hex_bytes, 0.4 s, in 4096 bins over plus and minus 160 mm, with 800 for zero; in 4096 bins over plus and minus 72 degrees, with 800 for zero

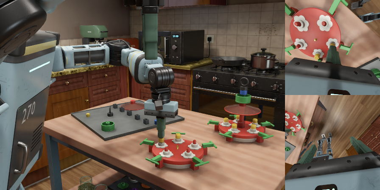R 12 50 530, 0 100 0, 2 0 -100, 110. L 60 393 948, 0 100 0, -93 0 38, 0. Base. Camera 473, 0 25 97, 100 2 0

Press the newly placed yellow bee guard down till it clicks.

8008008008008008000007FD7FE846800800800FF5800800800
